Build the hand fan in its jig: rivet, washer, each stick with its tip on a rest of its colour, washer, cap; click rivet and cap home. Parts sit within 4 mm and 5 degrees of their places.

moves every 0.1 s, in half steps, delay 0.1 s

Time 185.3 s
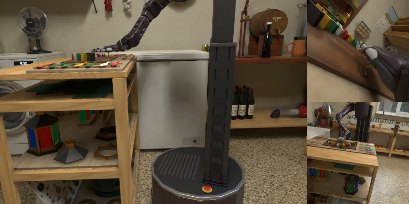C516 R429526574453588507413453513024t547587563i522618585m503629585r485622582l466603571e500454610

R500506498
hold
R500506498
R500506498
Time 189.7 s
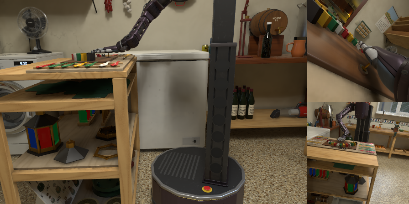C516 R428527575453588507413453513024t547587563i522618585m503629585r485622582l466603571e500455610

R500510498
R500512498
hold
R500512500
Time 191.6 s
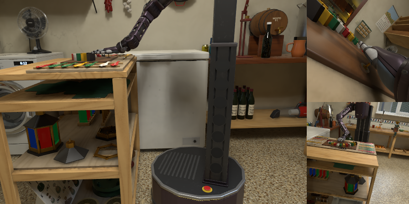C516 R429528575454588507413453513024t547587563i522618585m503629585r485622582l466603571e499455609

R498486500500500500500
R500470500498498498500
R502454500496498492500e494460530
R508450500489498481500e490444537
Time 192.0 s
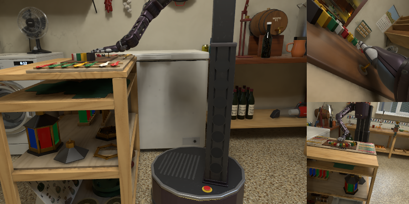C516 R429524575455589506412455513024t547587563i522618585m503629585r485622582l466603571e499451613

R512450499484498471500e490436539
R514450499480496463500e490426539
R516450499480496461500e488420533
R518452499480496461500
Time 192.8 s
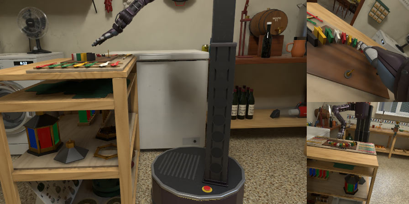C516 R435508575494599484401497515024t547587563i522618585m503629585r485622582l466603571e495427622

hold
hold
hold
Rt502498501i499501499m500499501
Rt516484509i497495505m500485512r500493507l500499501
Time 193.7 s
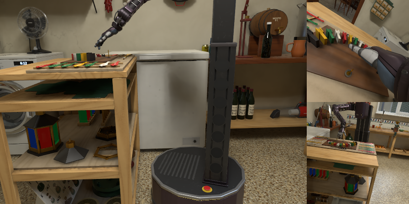C516 R435507575497598483401500515029t554529599i514595601m504545586r489549590l473553585e495426622

Rt463460504m501491480l509479469
Rt483482498i500498501l505497483
Rt493493498m500499495r500500495l502500494
Rt495507499i500492500m500500496r500501496l501500496
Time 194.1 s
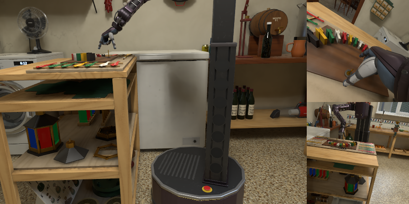C516 R435507575497598483401500515060t517491604i512589604m505536566r492533559l482532553e495426622

Rt496512495i500489497
Rt498512493i500488493l500500499
Rt499513487i500488487
Rt500511490i501489490
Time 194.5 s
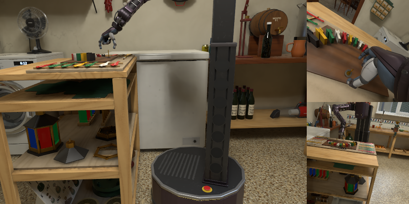C516 R435507575497598483401500515041t513503599i513575600m505536563r492534556l482533550e495426622

Rt500505498i500499500
Rt500504499i500497499m500500498r500500498l500500499
Rt500503498i500498498m500500499r500499500l500500501
Rt500502497i500498496m501500500l500500501
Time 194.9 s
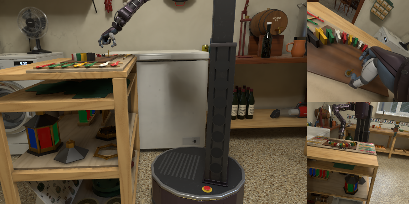C516 R435507575497598483401500515027t513512592i513567593m505537561r492534555l482533550e495426622

Rt500501498i500499498m500500501r500500501l500500501
Ri500497499
Rt500504500i501494499m500500498r500501498l501500498
Rt500501500i500499500m500501500r500501500l500500499
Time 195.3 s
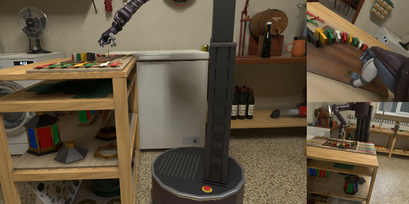C516 R435507575497598483401500515024t513514590i513564591m505537562r492534555l482533550e495426622

Rm500500501r500500501
R502498496m500500501r500500501l500500501
Rt500499500
hold
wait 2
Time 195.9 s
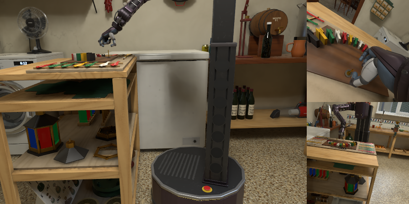C516 R435507575497598483401500515024t513514590i513565591m505537562r492534556l482533550e495426622

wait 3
R502500498t501504500i501495500
R502504498
R502508498
R502512498t500502500i500495500
R502516498
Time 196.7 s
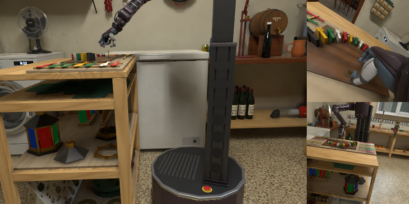C516 R435509575497598483401500515017t514518590i514558591m505537562r492534556l482533550e495427622

R502520496t499497500i500496500
R502522496i501496500
R500520498i501496500
R502522498t500498500i500496500
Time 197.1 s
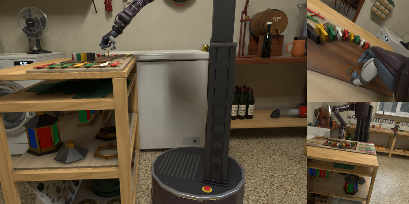C516 R435513575497598483401500515018t513515590i515554591m505537562r492534556l482533550e495431621

R502520498i500496500e496508492
R502518496i500496500e496508492
R500514496i500496500
R502512496i500496500
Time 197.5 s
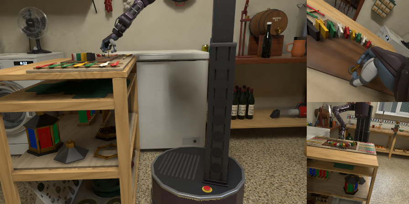C516 R435517574497598482401500515016t513514590i515549591m505537562r492534556l482533550e495433620

Ri500495500
R502502498
Ri500495500
Rt500501500i500499500
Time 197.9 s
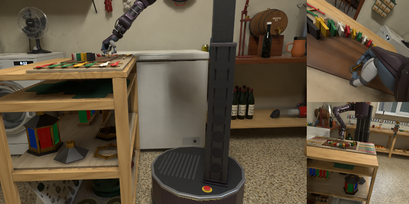C516 R435518574497598483401500515013t513515590i516544592m505537562r492534556l482533550e495434619

Rt501505499i501497498m500500499r500500498l500500498
Rt501505500i501498500m500500501r500499500l501500500
Rt501505500i500498500m500500501
Rt500504501i499501501m500500501r500500501l500500501
Rt500505500
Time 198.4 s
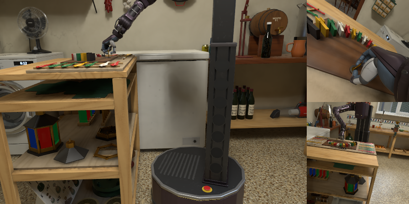C516 R435518574497598483401500515007t514520590i516543592m505536563r492533555l483533550e495434619

Rt500505500i500501500
Rt500505500
Rt500505500
Rt500505500
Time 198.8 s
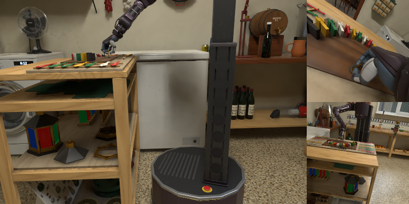C516 R435518574497598483401500515002t514526591i516545592m505537563r492534556l482533550e495434619

Rt500506500
Rt500505500
R500496498t500501499i500499499
Rt501503498i501496498m500500498r500500499l500500499
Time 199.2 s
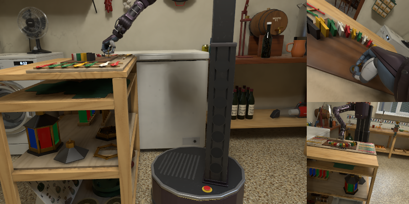C516 R435518574497598482401500515000t514530591i516545592m505537563r492534556l482533550e495434620

R500494498t501503497i501495497m500500497r500500497l501500498
Rt501505497
Ri500496498m500500497l501500498
Rm500500497r500500498l500500498
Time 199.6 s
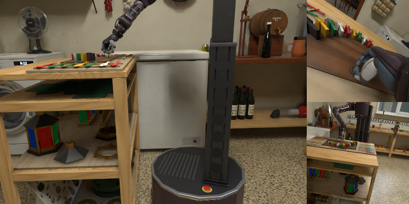C516 R435517574497598483401500515000t515530590i516543591m506537560r492534553l483533548e495433620

Rr500500498l500500498
Rm500500497r500500498l500500498
hold
Rm500500498r500501498l500501498
hold
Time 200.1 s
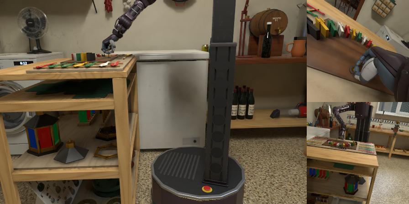C516 R435517574497598483401500515000t515530590i516543592m506537555r492534550l482533545e495433620

hold
Rt500502499i500498499
Rt500500499i500499500r500499501l500499501
Rt500498500i500502500
Rt500496500i499504500
Rt500490500i499514499m500500502r500500501l500500501
Rt499484500i498518499m500499503r500500503l500500502
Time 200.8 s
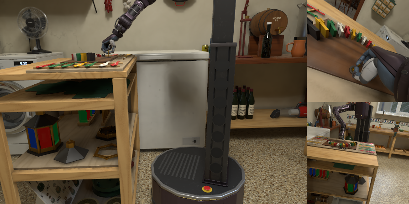C516 R435517574497598483401500515002t514527591i516546592m506537555r492533550l482533545e495433620

Rt499490501m500500505l500500503
Rt499496500i499507500m500500505r500500503
Rr500500503l500500502
Rr500500502
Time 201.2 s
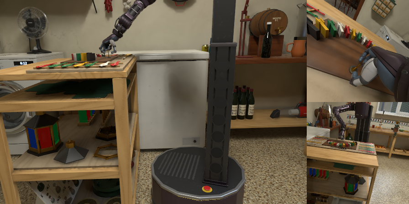C516 R435517574497598483401500515021t513516591i514562591m506536561r492533555l482533549e495433620

Rm500500501l501500502
hold
R500498498
hold
R500500498
R502502498
R502506498
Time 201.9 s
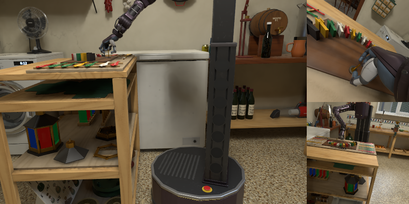C516 R435517575497598483401500515021t513516591i514562591m506536562r492533555l483533550e495433620

R502506498
R502508496
R502510496
R502512498
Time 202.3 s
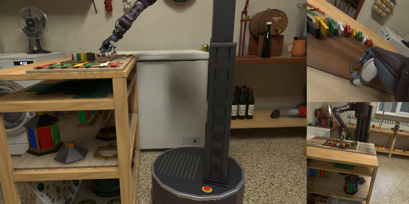C516 R435519574497598483401500515021t513516591i514562591m506536562r492533555l483533550e495435619

R502512498
R502510498
R502510498
R502510498
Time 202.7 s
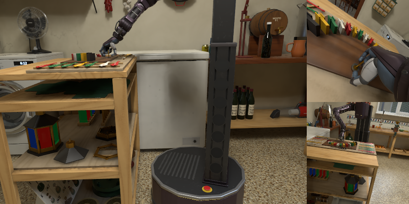C516 R435521575497598483401500515021t513516591i514562591m506536562r492533555l483533550e495437619

R502508498
R502506498
hold
R502502498
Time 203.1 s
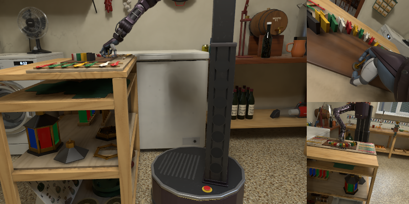C516 R436523575497598482401500515021t513516591i514562591m506536562r492533555l483533550e496438618

R504500498
R506500498
R506498498
R508498498
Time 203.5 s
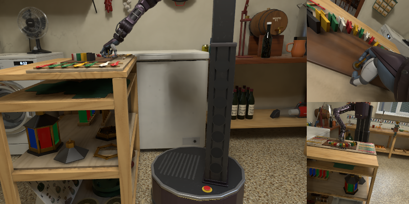C516 R436523575497598483401500515021t513516591i514562591m506536562r492533555l483533550e496438619

R510498497
R512498497
R510500497
R510500497
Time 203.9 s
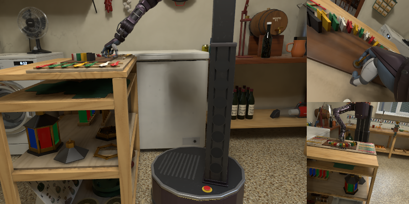C516 R438522575497598482401500515021t513516591i514563592m506536562r492533555l483533550e497438620

R512500497
R512500497
R510500497
R510500497
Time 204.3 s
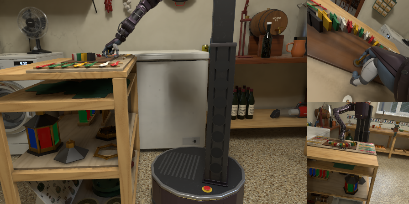C516 R439522575497598483401500515022t513516591i513565592m506536562r492533555l483533550e498438621

Ri500496500
R506502498
hold
Ri500495499
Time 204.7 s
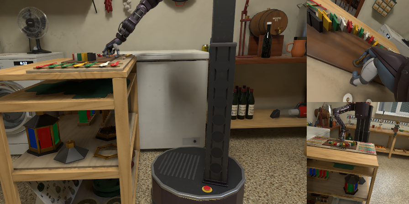C516 R440522575497598483401500515021t513516591i513564592m506536562r492533555l483533550e498438621

hold
hold
Ri500496499
hold
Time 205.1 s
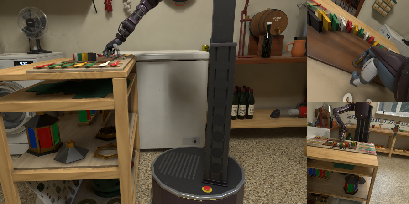C516 R440522575497598483401500515020t513516591i514562591m506536562r492533555l483533550e498439621

hold
hold
Ri500498500
hold
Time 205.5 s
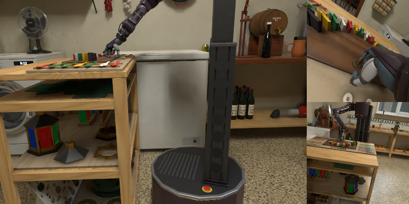C516 R440523575497598483401500515020t513516591i514561591m506536562r492533555l483533550e498439621

hold
hold
Ri500500501
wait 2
R498498496
R494496496i500501500
R492488498
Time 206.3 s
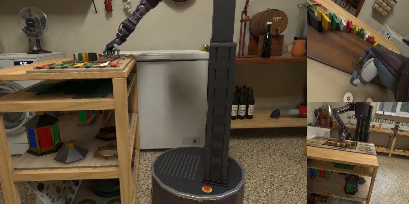C516 R440522574497598482401500515020t513516591i514562592m506536562r492533555l483533550e498439621

R494480498e492478500
R496466498
R496454496
R498448498
